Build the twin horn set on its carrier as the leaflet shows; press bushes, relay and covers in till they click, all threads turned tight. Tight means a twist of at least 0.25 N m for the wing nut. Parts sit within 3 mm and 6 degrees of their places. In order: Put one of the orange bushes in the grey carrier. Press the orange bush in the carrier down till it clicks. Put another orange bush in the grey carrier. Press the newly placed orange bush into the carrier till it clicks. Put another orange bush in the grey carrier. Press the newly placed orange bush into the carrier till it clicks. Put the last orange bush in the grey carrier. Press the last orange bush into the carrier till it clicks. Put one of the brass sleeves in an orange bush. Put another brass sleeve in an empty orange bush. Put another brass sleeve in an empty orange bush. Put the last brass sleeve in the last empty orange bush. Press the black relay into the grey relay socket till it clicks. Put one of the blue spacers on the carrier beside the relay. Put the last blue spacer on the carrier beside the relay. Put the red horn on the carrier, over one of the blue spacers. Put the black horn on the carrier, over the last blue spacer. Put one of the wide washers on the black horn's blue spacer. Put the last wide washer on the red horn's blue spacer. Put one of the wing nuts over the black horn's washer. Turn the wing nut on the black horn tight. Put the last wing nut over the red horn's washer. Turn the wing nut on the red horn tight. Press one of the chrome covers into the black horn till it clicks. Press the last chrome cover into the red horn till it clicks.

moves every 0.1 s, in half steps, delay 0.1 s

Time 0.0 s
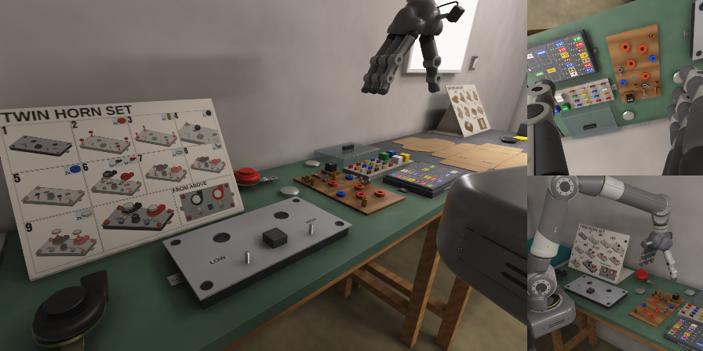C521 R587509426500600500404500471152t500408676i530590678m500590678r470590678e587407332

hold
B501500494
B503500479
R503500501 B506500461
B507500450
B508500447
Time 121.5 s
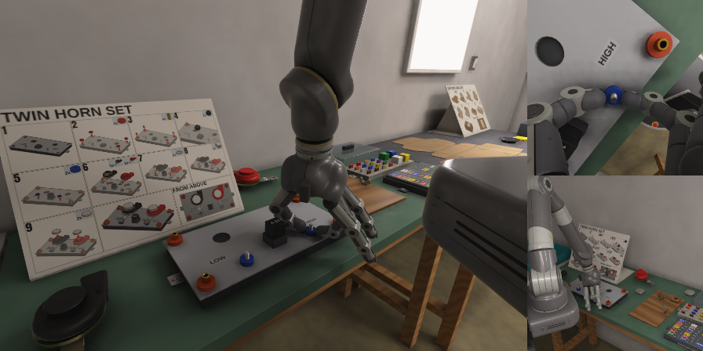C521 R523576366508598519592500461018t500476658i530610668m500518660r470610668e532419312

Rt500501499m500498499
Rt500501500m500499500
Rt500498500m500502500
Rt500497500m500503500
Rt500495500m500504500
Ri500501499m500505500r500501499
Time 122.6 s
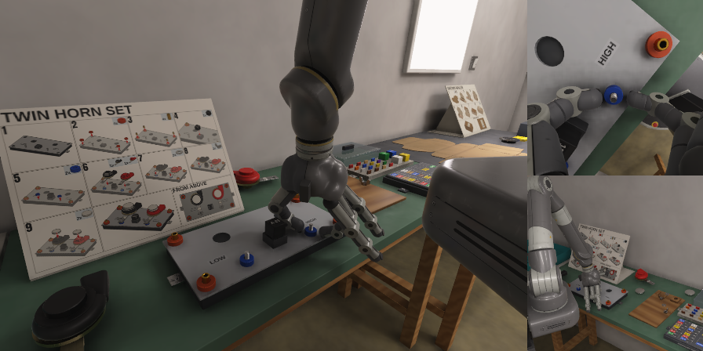C521 R523576366508598519592500461029t500472658i530621660m500525661r470618663e532419312

R500466500r500503497
R502454499i500501499
R502458499
R501472502
R498488501r500506495
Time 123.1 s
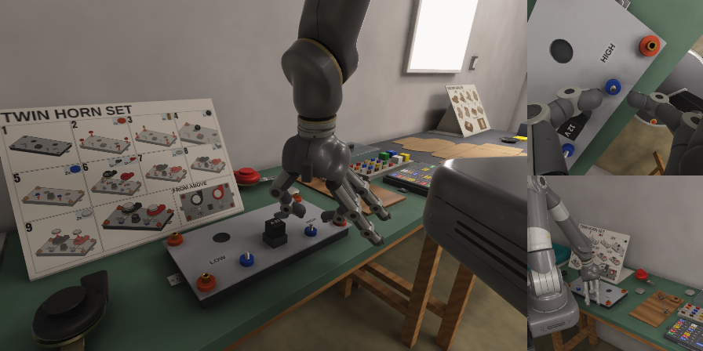C521 R523566366508598519592500461029t500473658i530624657m500525661r470615665e540414306

hold
R500500500
Rr500505496
Rt500498503i500499501m500503502r500503498
Rt500484513i500491507m500516512r500495503
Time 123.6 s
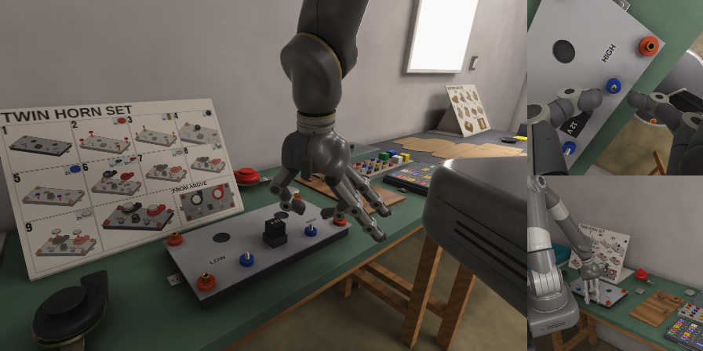C521 R523566366508598519592500461029t500473658i530624657m500525661r470619662e540414305

Rt500464520i500479515m500540519r500484510
Rt500449516i500471518m500550515r500477514
Rt500450506i500475514m500544506r500478512
Rt500468499
Rt500483497m500515498
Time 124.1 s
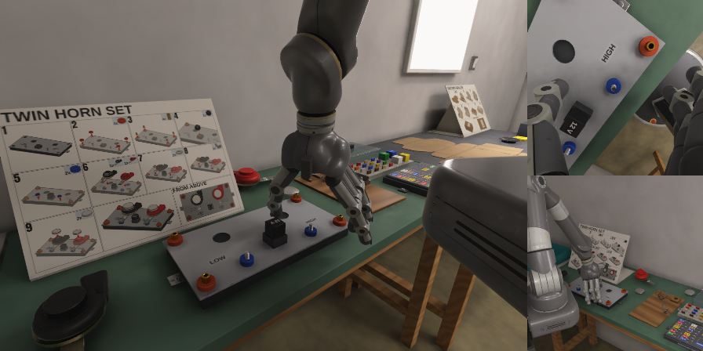C521 R523566366508598519592500461140t500418679i530595676m500581680r470596676e540414305

Rt500494498r500497501
hold
R494492513498504501500t500507499i500491500m500491499r500491500
R486478536495512504500t500511499i500487500m500488500r500488500
R475468562491520506500t500510499i500489500m500490499r500489500
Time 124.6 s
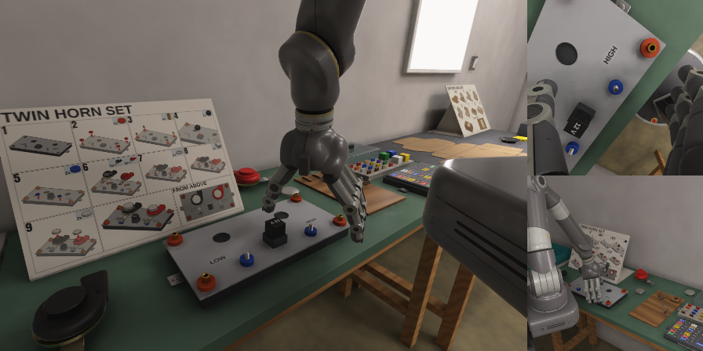C521 R522564368508598518591500459148t500413677i530585679m500584679r470585679e540414306

R465466585488524507500t500509499i500489499m500490499r500489499
R458474599487528510500t500507500i500489500m500489500r500489500
R456486606487530512500t500507500i500489500m500488500r500489500
R457494608490530513500t500507500i500488500m500488500r500488500
R457498608490530513500t500507500i500495500m500495500r500495500
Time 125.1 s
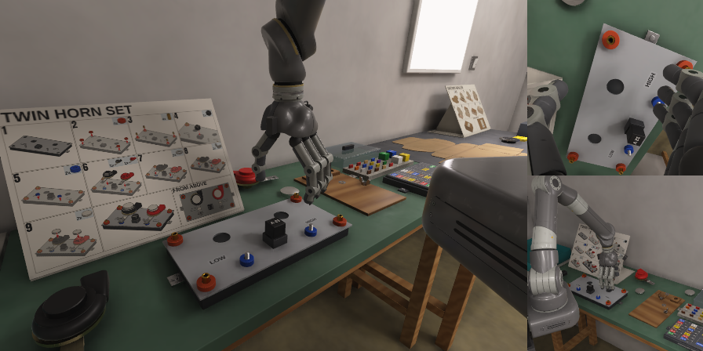C521 R512558392503600505578501437118t500425676i530567678m500567678r470567678e536418321

R456500606491530514500t500508500i500495500m500495500r500495500
R456502606493530514500t500508499i500497500m500497500r500497500
R458500605493528516500t500499500i500499500m500499500r500499500e489550580
R456500606494530517500t500501500i500496500m500497500r500497500e497552579
R460500604496530517500t500504500i500499500m500499500r500499500e497556574
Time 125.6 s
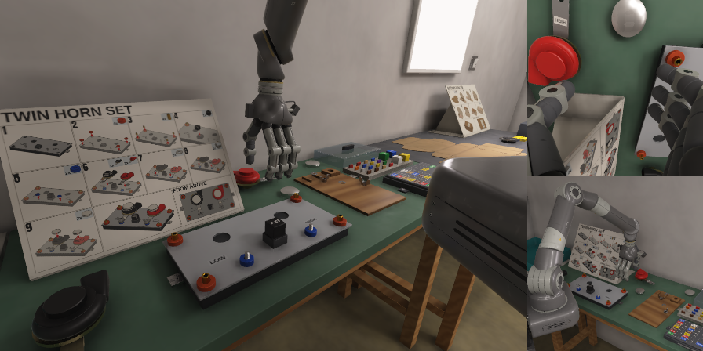C521 R499558422491600497556503417105t500433676i530561678m500561678r470561678e529432343

R459502598496530517500t500504500
R465506581497526514500t500505500i500498500m500498500r500498500
R476512559499516509500i500501500m500499500r500499500
R486512534502508506500t500503500i500499500m500498500r500498500
R492506512t500501500i500501500m500501500r500501500
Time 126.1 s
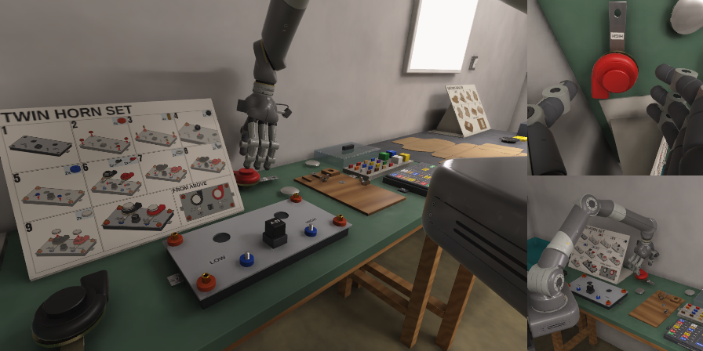C521 R490560444480598496536504407098t500437676i530559678m500559678r470559678e528448360

hold
Rm500501500r500501500
hold
R499508498500498500500
R497522493500496500500
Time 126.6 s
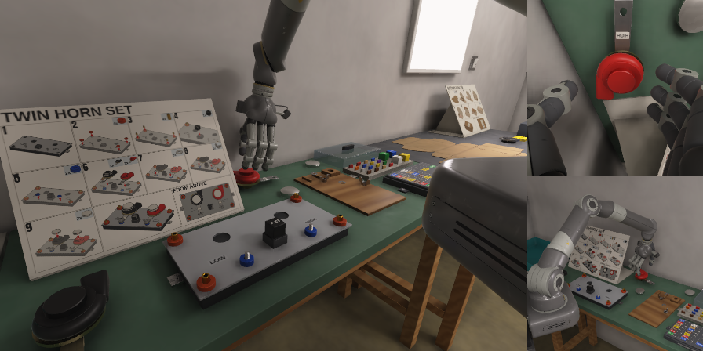C521 R489560444479598497536505407098t500438676i530559678m500559678r470560678e528449361

R494532491500496500500
R495536493
R499534496
R502534499
R500530500
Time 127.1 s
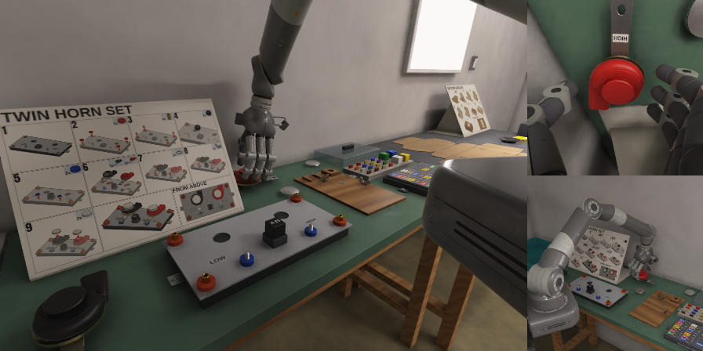C521 R488569443479598497538505408098t500438676i530560678m500559678r470560678e526452362

R500520500
R500512500
hold
hold
hold
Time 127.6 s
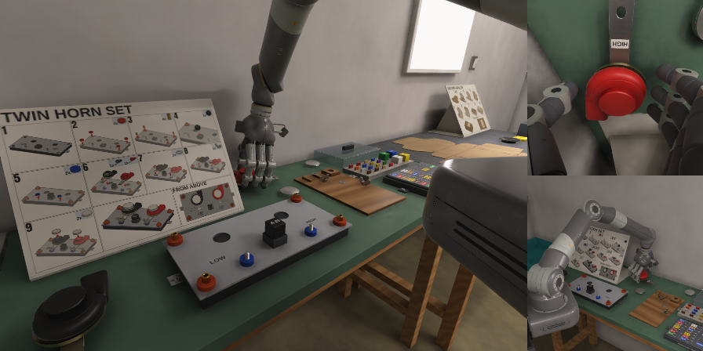C521 R488573443479598497538505408098t500438676i530560678m500559678r470560678e526455363

R502498499t500505500i500496500m500496500r500496500
Rt500512500i500488500m500488500r500488500
Rt500512500i500488500m500488500r500488500
Ri500488500m500488500r500488500
Rt500506500i500495500m500499500r500495500
Rt500493500i500495500m500501500r500495500
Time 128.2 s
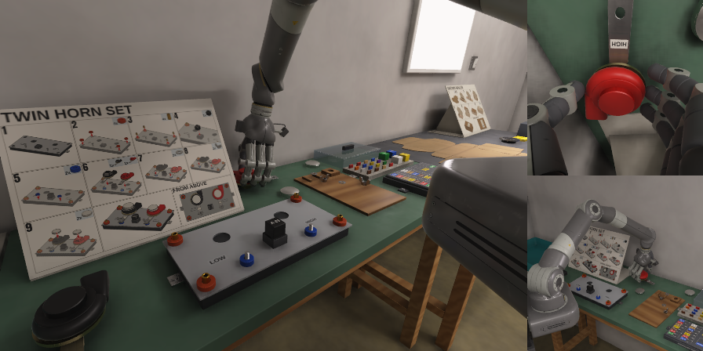C521 R488573443479598497538505408079t500447676i530548678m500550678r470548678e526455363

Rt500500499i500499500m500499500r500499500
Rt500509499i500496500m500493500r500496500
Rt500521497i500492499m500489499r500491499
Rt500526496i500488498m500486498r500488498
R502494499m500485498
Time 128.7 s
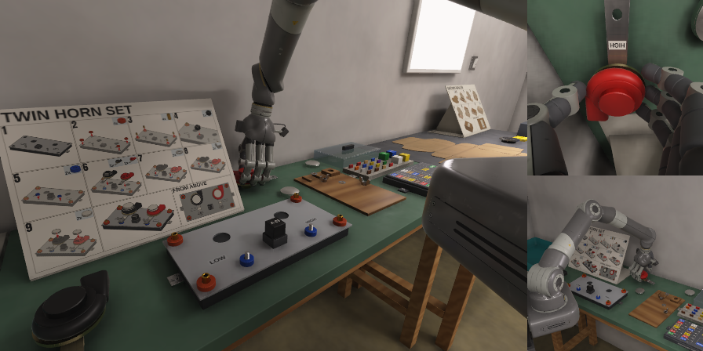C521 R488573443479598497538505408075t500451675i530540678m500549678r470542678e526455363

R508464503t500525495i500490498m500479497r500485497
R515430505500498500500i500491499m500478497r500484497
R528412495500488500500i500492499
R537422485500474500500t500525495i500493499
R532450483500448500500
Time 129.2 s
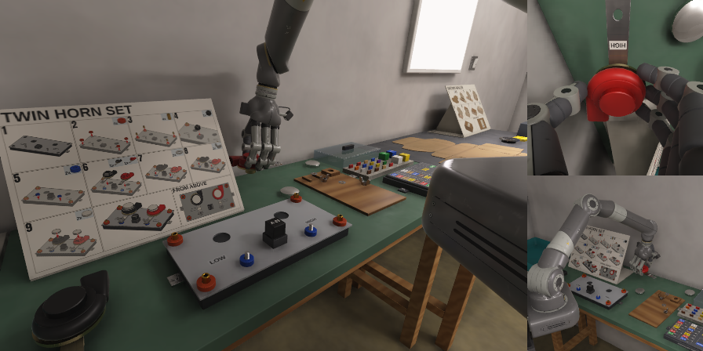C521 R493559442479598496544506410073t500452675i530535677m500549678r470541678e529447361

R522478480498422501500
R519492477498410501500
R520494475500408500500
R522494470500408500500
R523496467499410498500
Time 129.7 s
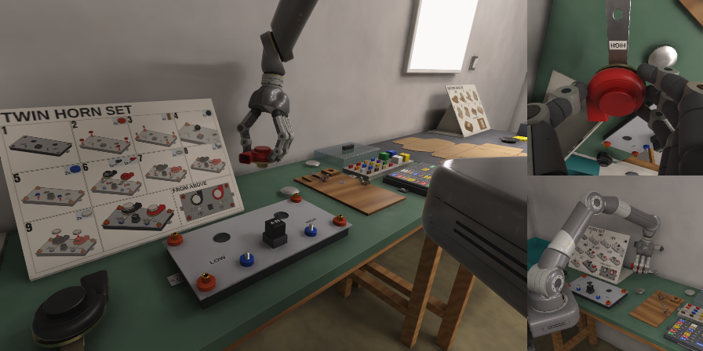C521 R500554436488598483594506466073t500452675i530535677m500549678r470541678e537442364

R523498467499410498500
R523498467498410501500
R523498465498410501500
R522500463499410498500
R517498463500410500500
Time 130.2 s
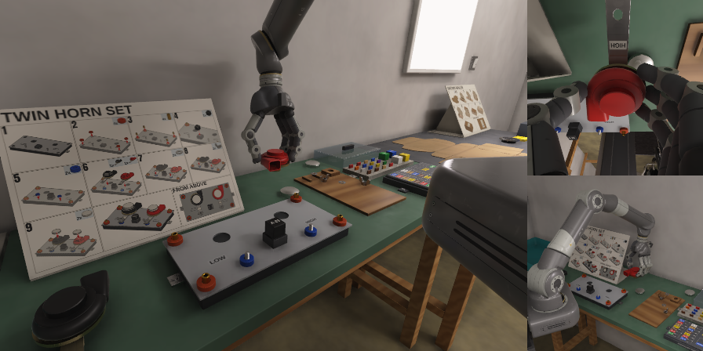C521 R507554425508598480582505557073t500452675i530535677m500549678r470541678e541437362

R515498462500410500500
R514498460500410500500
R512498459499410498500
R509496458499410498500
R506496457500410500500
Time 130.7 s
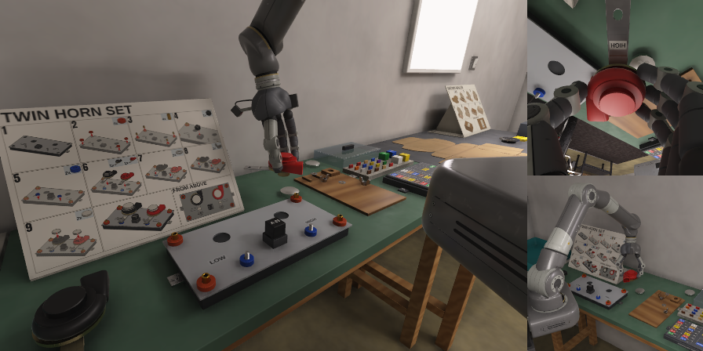C521 R511554416520598491517505598073t500452675i530535677m500549678r470541678e543430356

R504498455500410500500
R504498455500412500500
R502498456500412500500
R499496455500410500500
R499496455499410498500
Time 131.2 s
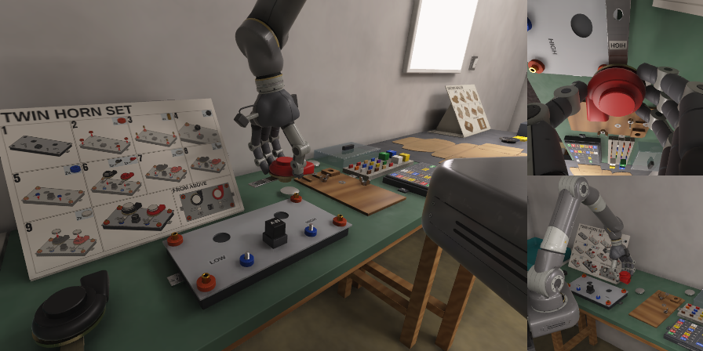C521 R512554404518598510435505576073t500452675i530535677m500549678r470541678e549420346

R501498454499412498500
R502500456500412500500
R501500459500412500500
R500500463500412500500
R502504467500412500500
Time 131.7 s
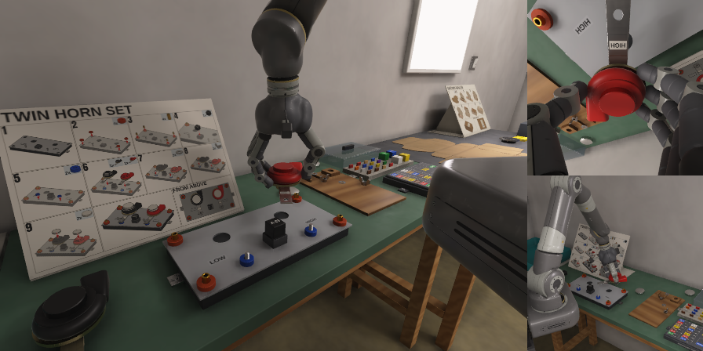C521 R511554392505598521400505499073t500452675i530535677m500549678r470541678e559413338

R503508469500420500500
R501514470500436500500
R499528477498464501500
R500540483
R501528491
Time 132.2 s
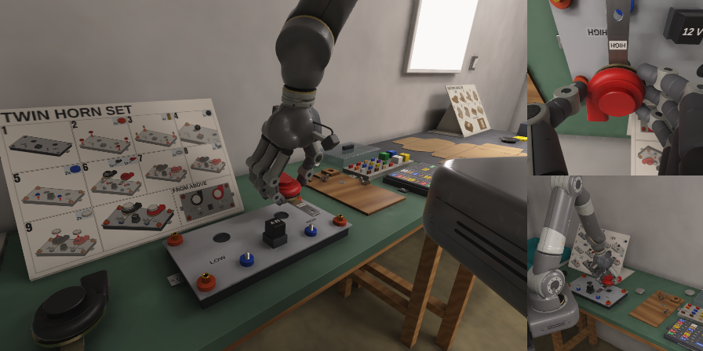C521 R511559384492598520416505445073t500452675i530535677m500549678r470541678e565411338

R501508497500500500500
R502498499
hold
hold
R501502497497504499500
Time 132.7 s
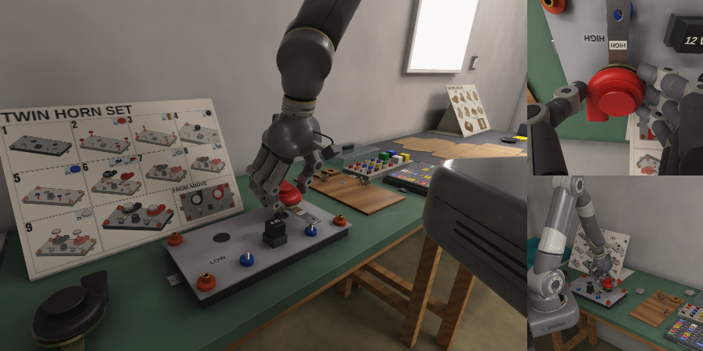C521 R511562384492598520416505445073t500452675i530535677m500549678r470541678e562412340

R503506497495504498500
R501510497
R499510498
R499508498
R502508499500502500500
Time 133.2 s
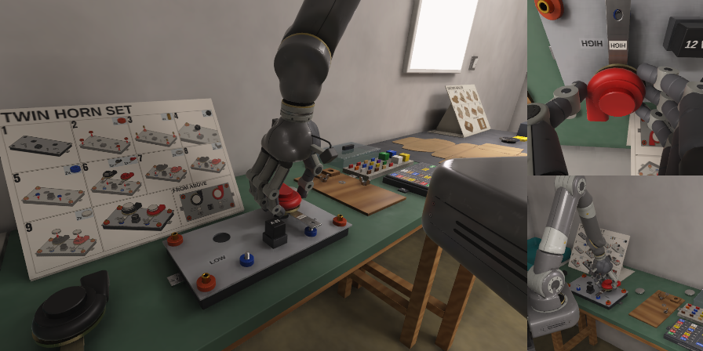C521 R511564383494598518416504447073t500452675i530535677m500549678r470541678e561413342

R502510499
R502512499t500524496i500494500m500480497r500486498
hold
hold
R502498499
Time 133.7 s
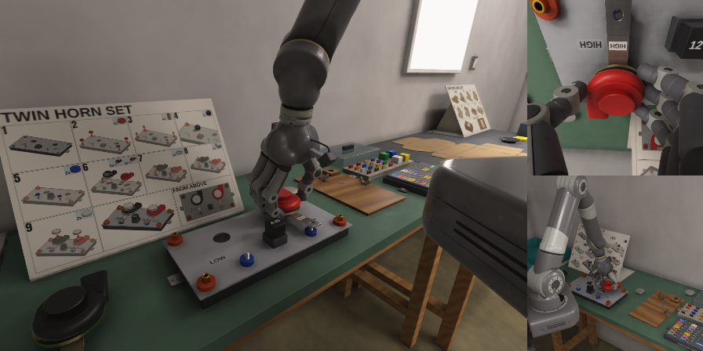C521 R511566384494598517415504447073t500452676i530536677m500548678r470540678e560414343

hold
R501500497
hold
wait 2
R503500497503500501500t500524496i500495499r500488498
R503500497505500502500
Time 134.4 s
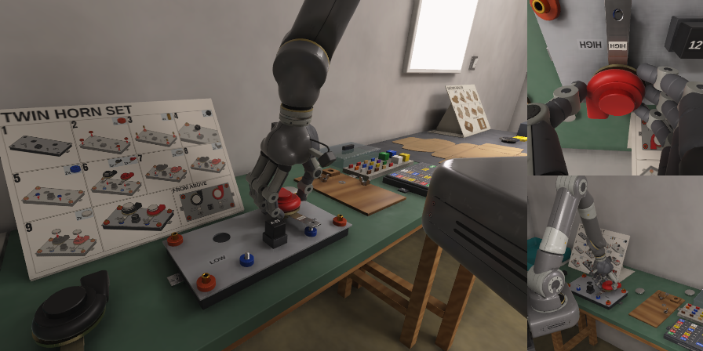C521 R511566383494598517415504447073t500452676i530535677m500548678r470540678e560414343

R504502494506500504500
R504502494507500506500
R504504494509500505500
R504504494509500505500
R504504494506500504500
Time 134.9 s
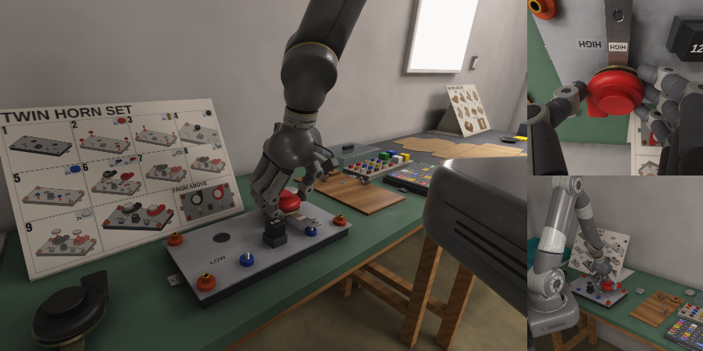C521 R511566383491597523415504447073t500452676i530535676m500548678r470539678e558413339

hold
R500498500499500498500
hold
hold
hold
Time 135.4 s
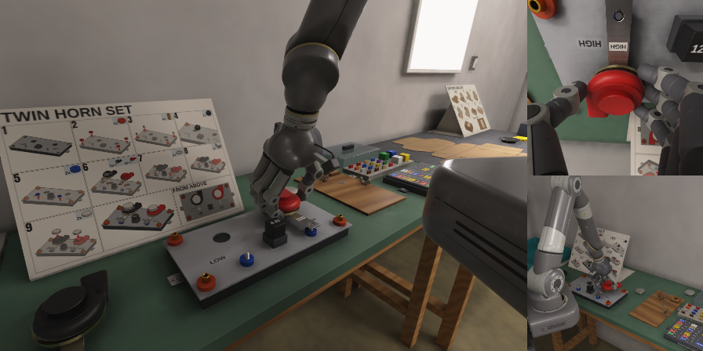C521 R511566383490597523415504447073t500452676i530536677m500548678r470539678e557413338

hold
R502498499498500501500
R502500499497502499500t500517498i500496500m500486498r500492499
Rt500505500i500499500m500496500r500498500
Rt500499500i500501500m500501500r500501500
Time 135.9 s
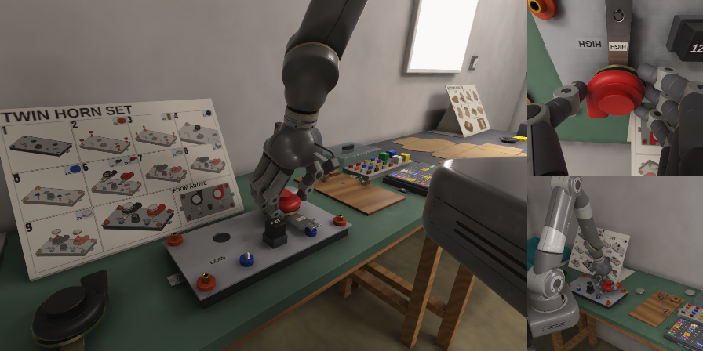C521 R511566383491597523415504447074t500451676i530536677m500548678r470539678e557413339

Rt500498500i500502500m500502500r500502500
Rt500497500i500504500m500503500r500503500
Rt500496500i500506500m500504500r500505500
Rt500487500i500519501m500511500r500519500
Rt500490500m500508500r500516500
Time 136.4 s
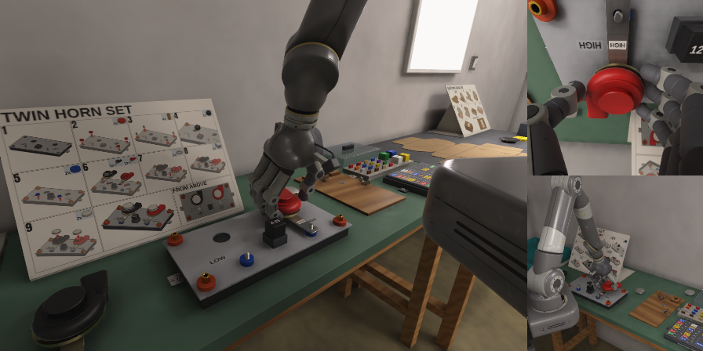C521 R512566383491597523415504448082t500447676i530541677m500553679r470544678e557413339

Rt500495500m500503500r500511500
Ri500505500r500502500
hold
hold
Ri500501500
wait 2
R497464499t500498500i500503500m500502500r500502500
R491432493
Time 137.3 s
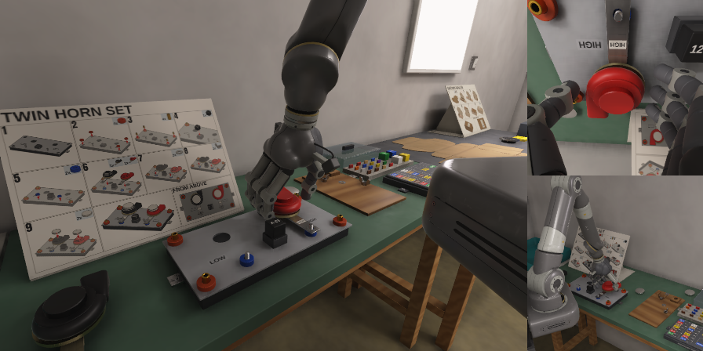C521 R511566383491597523415504448095t500440676i530557678m500558679r470557678e557413339

R460438464496500500500i500502500
R425466435492500497500
R404488422491500495500
R402498416490500496500
R406498415490500496500
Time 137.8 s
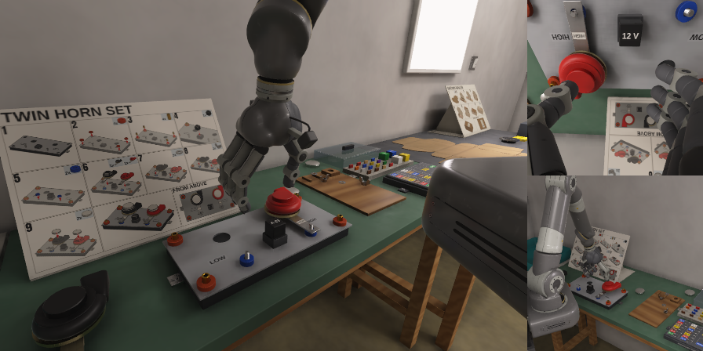C521 R497554371493598519415504447098t500439676i530559678m500560679r470559679e560410333

R406500417490502497500
R405500418490502497500
R405500418490500497500
R405500418490500497500
R405500419490500497500
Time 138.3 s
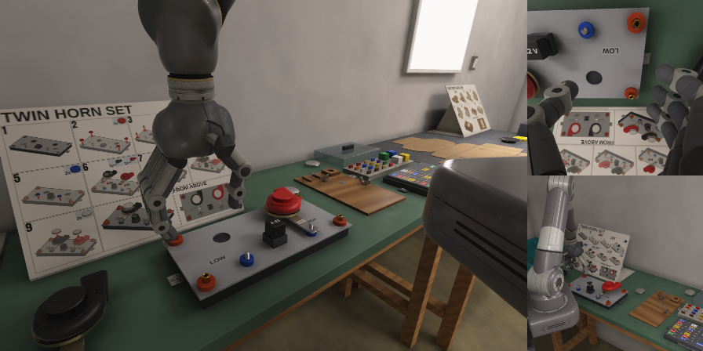C521 R471554348497599510414503448098t500439676i530559678m500560679r470559679e544417334

R405500418490500497500
R407500419491502499500
R411504423491502499500
R421510432491500499500
R447524454494500500500
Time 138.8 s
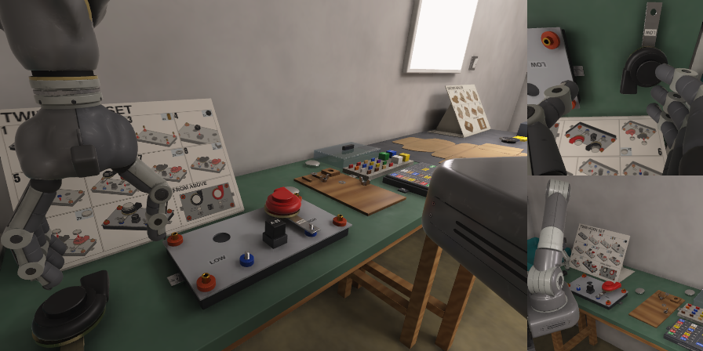C521 R445554325500600502414501449098t500439676i530559678m500560679r470559679e526429331

R473532474
R490522491
hold
hold
R503500501500500500500
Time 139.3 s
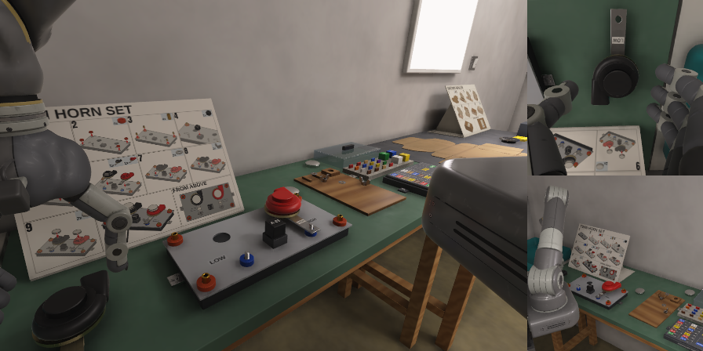C521 R437560318501600499414500449098t500439676i530559678m500560679r470559678e518436330

hold
hold
R500514500
R500528500501498502500
R499536498
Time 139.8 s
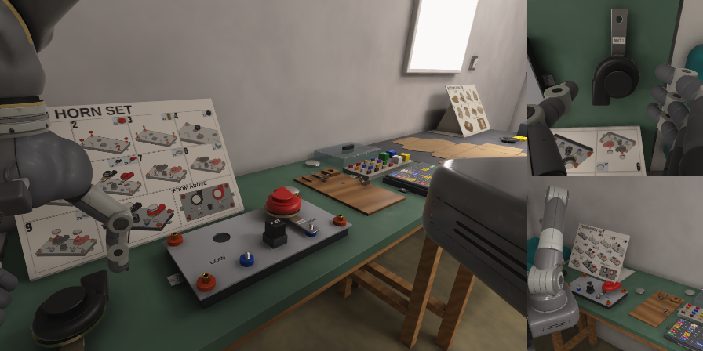C521 R437561318501600499414500449098t500439676i530559678m500560679r470559678e518437330

R499536498
R500534500
R500530500
R500522500
R502516499
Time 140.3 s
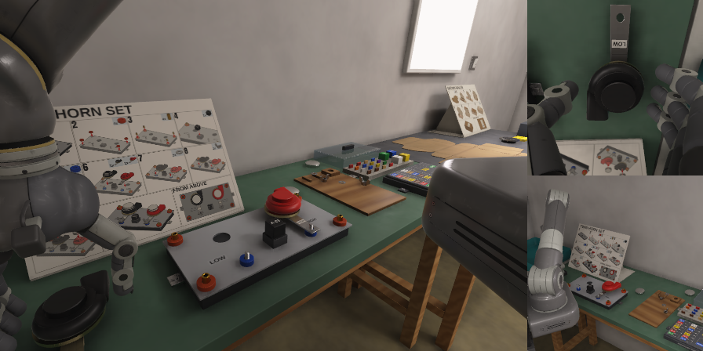C521 R437571318500600499414500449098t500439676i530559678m500560679r470559678e514442331

hold
hold
hold
Rt500509500i500492500m500493500r500493500
R500500500t500513500i500489500m500489500r500489500
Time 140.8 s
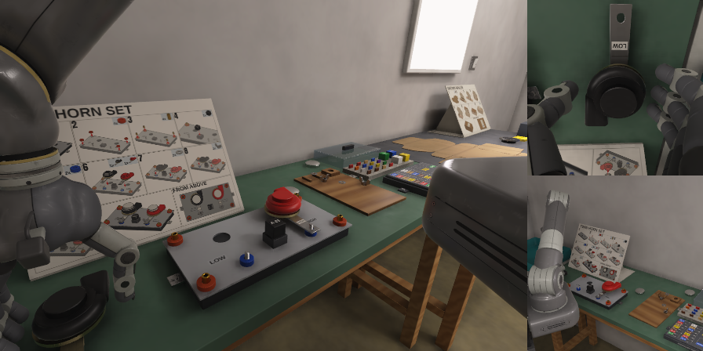C521 R437573318500600499414500448098t500439676i530559678m500560679r470559678e514443331

Ri500488500m500489500r500489500
Ri500488500m500489500r500488500
Rt500508500i500495500m500500499r500495500
Rt500498500i500495500r500495500
Rt500504499i500499499m500497499r500498499
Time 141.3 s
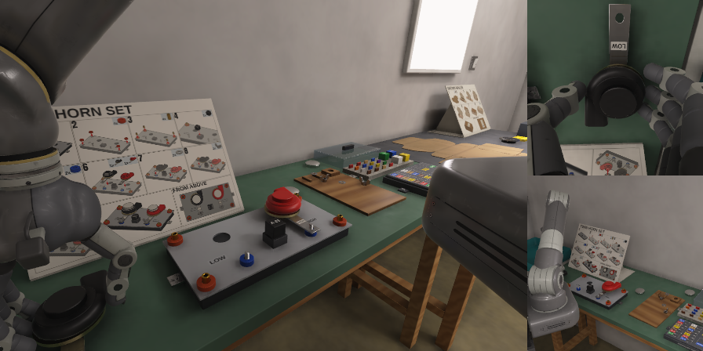C521 R437573318500600499414500448077t500450676i530544678m500551678r470545679e514443331

Rt500512498i500494499m500489499r500493499
Rt500523496i500490498m500485499r500489498
Rt500524496i500490499m500485499r500488498
R501478502t500525495i500490498m500482498r500484497
R501442502t500525495i500492499m500480498r500483497
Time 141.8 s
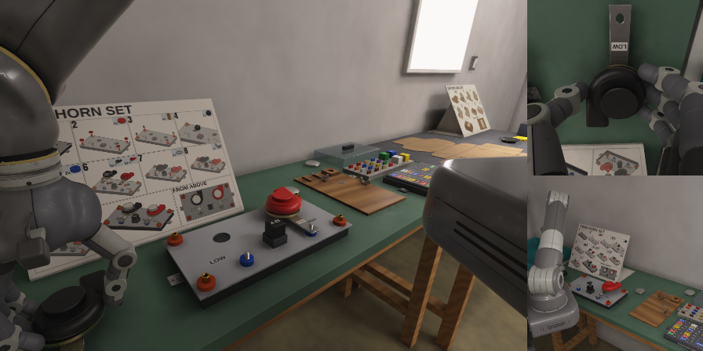C521 R437573318500600499414500448074t500453676i530537677m500550678r470544678e514443331

R522428522
R556442555500498500500
R583468583500496500500
R591488593
R591498593499498498500
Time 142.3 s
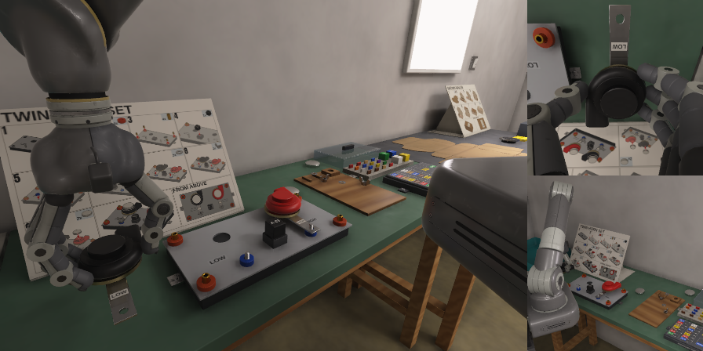C521 R450560331499600500415499447073t500453676i530536677m500550678r470544678e526431335

R591498593501498497500
R591498593501498497500
R589500589500498500500
R576504577500498500500
R557510557501498497500
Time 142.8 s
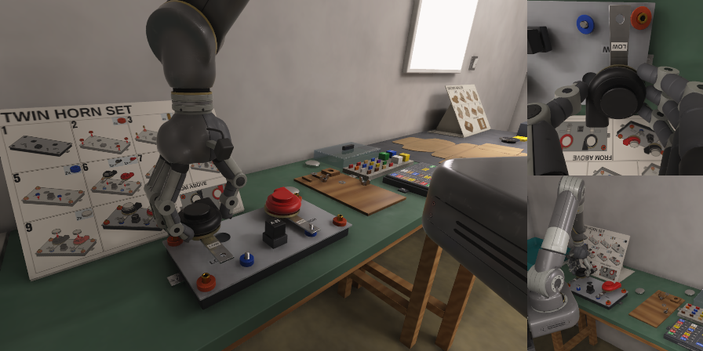C521 R476560358499600499417499445073t500453676i530536677m500550678r470544678e546422346

R532510532
R512504513
R503500503
hold
hold
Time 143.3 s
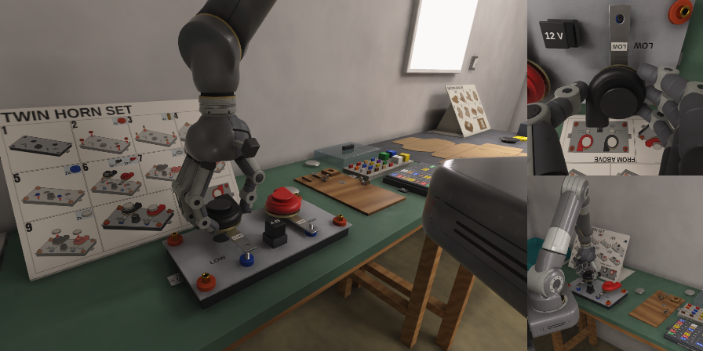C521 R481562363500600500417500444073t500453676i530536677m500550678r470544678e548422348

R499500498
R501504497
R503506497498502501500
R504508499
R502508499
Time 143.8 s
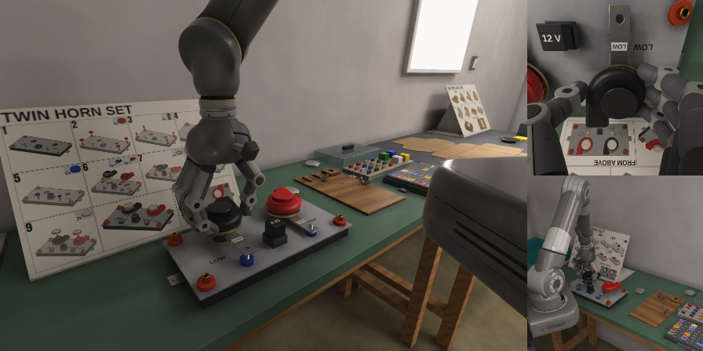C521 R481563362500600499416500445073t500453676i530536677m500550678r470544678e547422348

R499508498
R500506500
R500506500
R500508500
R500508500
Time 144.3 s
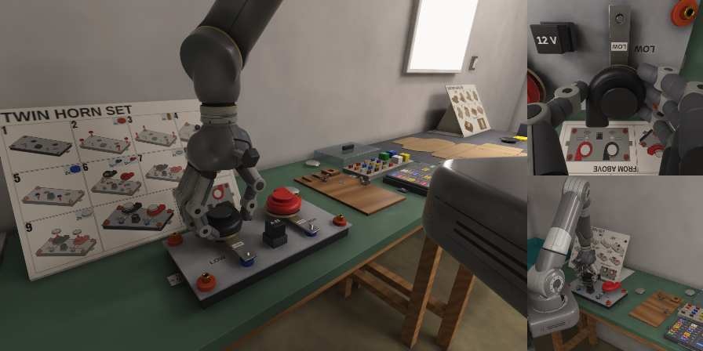C521 R481566362500600499416500445073t500453676i530536677m500550678r470544678e546423349

R502506499
hold
hold
hold
hold
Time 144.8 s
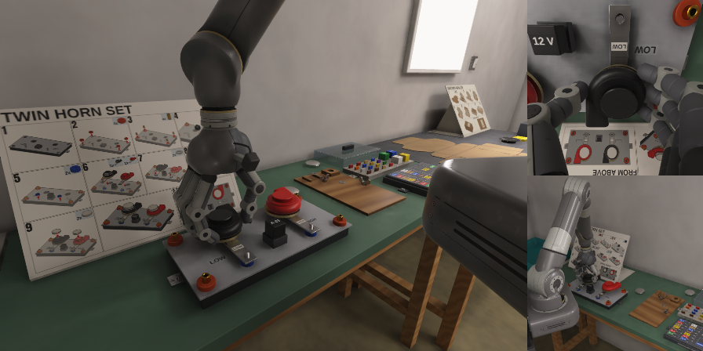C521 R481567362500600499416500445073t500453676i530536677m500550678r470544678e546424349

R500500500t500518497i500495499m500486499r500488499
Rt500506500i500498500m500495500r500496500
Rt500499500i500501500m500501500r500501500
Rt500498500i500502500m500502500r500502500
Rt500497500i500504500m500503500r500503500
Rt500496500i500504500m500504500r500504500
Rt500488500i500519501m500511500r500513500
Rt500491500m500509500r500511500
Rm500503500r500507500
